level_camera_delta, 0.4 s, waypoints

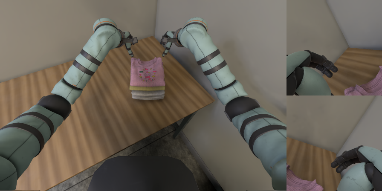R 94 381 515, -32 94 16, -1 -17 99, 58, tips 13 4 104, 18 75 106, 3 75 105. L -53 381 511, 30 94 17, 3 17 -99, 57, tips 13 -4 105, 18 -74 105, 3 -74 105. Base. Head 0 52. Camera 604, 0 84 55, 100 0 0

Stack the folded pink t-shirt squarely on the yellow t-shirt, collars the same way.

R505481468504499500501t500500500i500500500m500500500 L498482468504501500501t500500500i500500500m500500500 B500500500 E499500
